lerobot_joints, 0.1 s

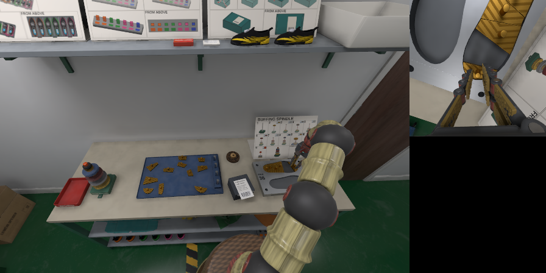R joints 54 49 20 62 1 49 22, 468 -591 52, 0 1 -100, 97 25 0, 21. Torso joints 257. Base. Camera 55 159 951, 67 -21 -72, -30 -95 0
{"j1.pos": 53.7, "j2.pos": 48.9, "j3.pos": 20.3, "j4.pos": 61.9, "j5.pos": 0.5, "j6.pos": 48.6, "j7.pos": 21.7, "grip.pos": 16, "t1.pos": 256.5, "forward.pos": 0.0, "left.pos": 0.0, "turn_left.pos": 0.0}

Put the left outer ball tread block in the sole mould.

{"j1.pos": 53.6, "j2.pos": 47.9, "j3.pos": 20.2, "j4.pos": 62.5, "j5.pos": 0.6, "j6.pos": 49.3, "j7.pos": 21.7, "grip.pos": 16, "t1.pos": 256.5, "forward.pos": 0.2, "left.pos": 0.1, "turn_left.pos": 0.0}
